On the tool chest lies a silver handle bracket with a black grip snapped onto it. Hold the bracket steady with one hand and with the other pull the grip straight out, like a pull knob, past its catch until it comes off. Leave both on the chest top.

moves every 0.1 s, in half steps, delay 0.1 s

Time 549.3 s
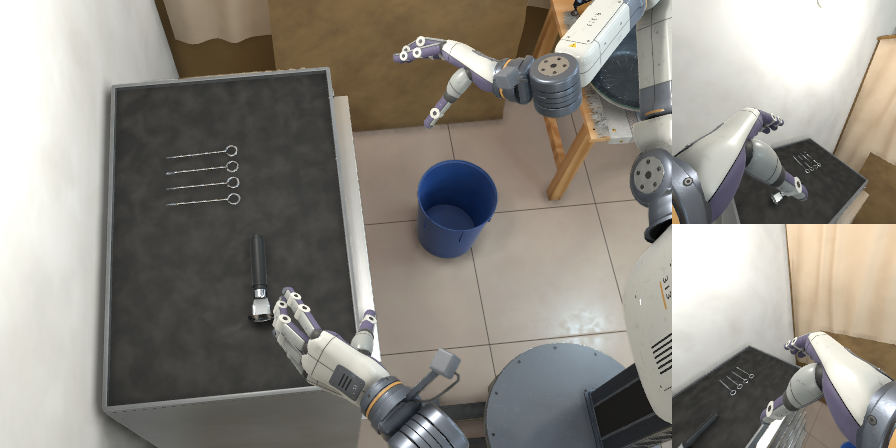C566 R534751421427567487463478590096t515488623i521606624m504606625r487607622l472604602e633733466 L499737326488553584592537490096t515512623i521394624m504394625r487393622l472396602e567785246

hold
B500500494
B500500479
B500500464
B500500458
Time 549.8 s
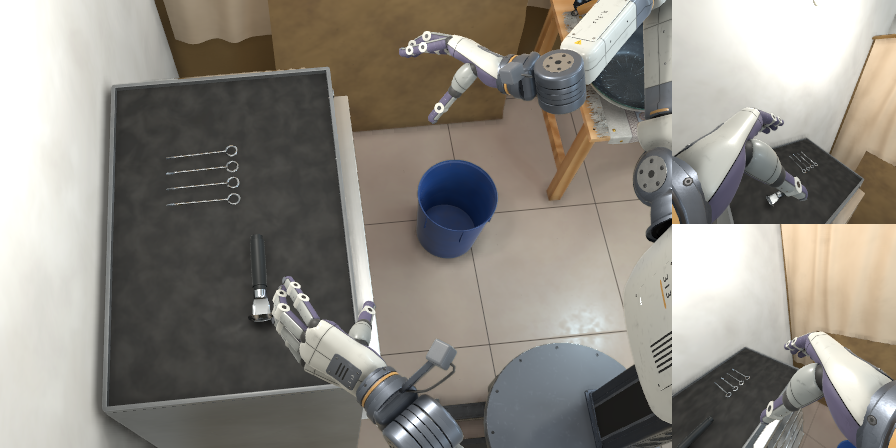C566 R537751426427567490467477591096t515488623i521606624m504606625r487607622l472604602e637733467 L499737332492553585592537486096t515512623i521394624m504394625r487393622l472396602e565785249

B500500467
B500500484
hold
hold
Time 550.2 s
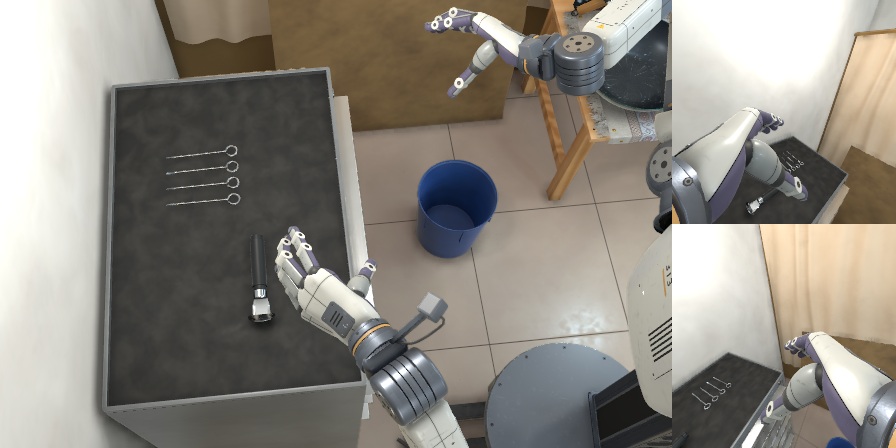C566 R545751436426567495474478594096t515488623i521606624m504606625r487607622l472604602e650733468 L500737346498553585590537479096t515512623i521394624m504394625r487393622l472396602e557785258

hold
hold
hold
hold
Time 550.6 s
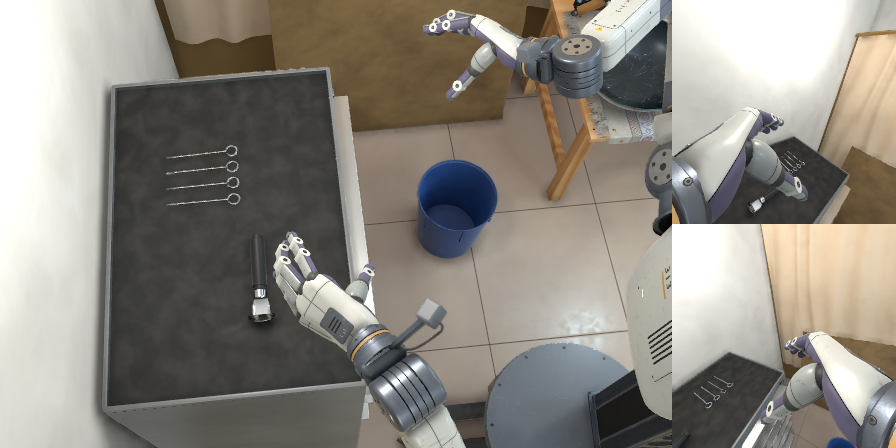C566 R545751435426567495474478594096t515488623i521606624m504606625r487607622l472604602e649733468 L500737344498553585590537479096t515512623i521394624m504394625r487393622l472396602e558785257

hold
hold
hold
hold
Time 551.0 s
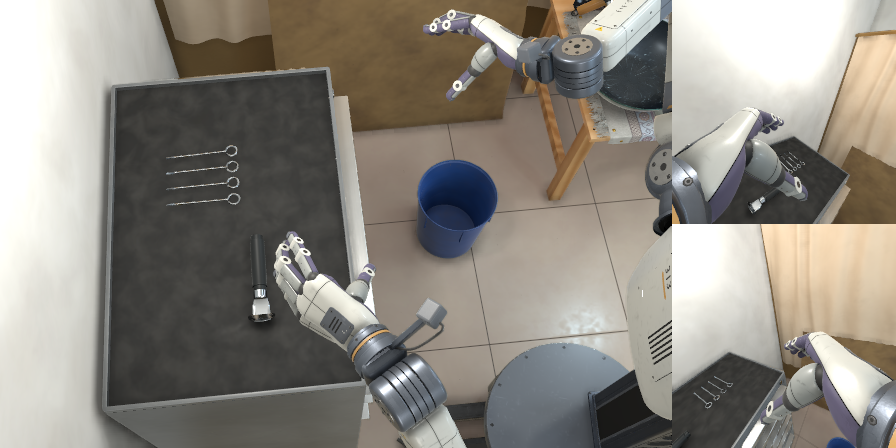C566 R545751435426567495474477594096t515488623i521606624m504606625r487607622l472604602e649733468 L500737344498553585590537479096t515512623i521394624m504394625r487393622l472396602e558785257

Li499500500m500507500r500502500
Li497500500m500533494r500520501l501508504
Li495500500m501556473r501552487l503537506
Li495500500m502551457r502563458l507561486
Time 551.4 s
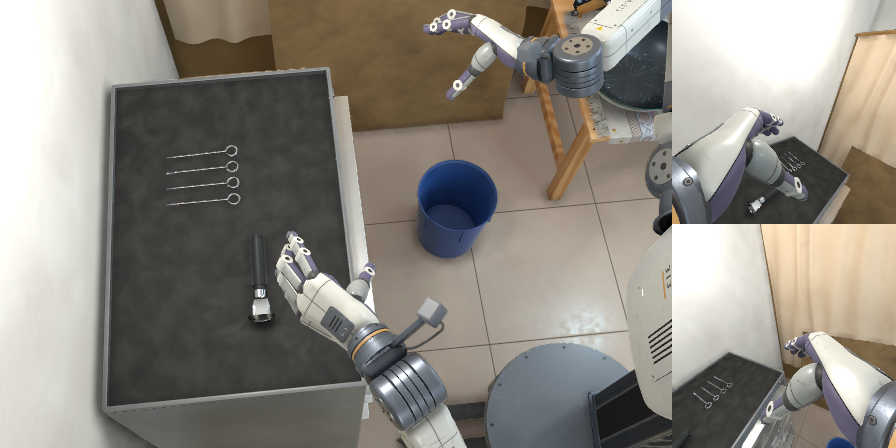C566 R545751435426567495474478594096t515488623i521606624m504606625r487607622l472604602e649733468 L500737344498553585590537479092t515512623i519394624m504415623r487405623l472400605e558785257

Lm502529460r502543447l506555457
Lm501509477r502515460l504527453
Lm501503491r501502486l501504471
Lm500500494r500500498l500499493
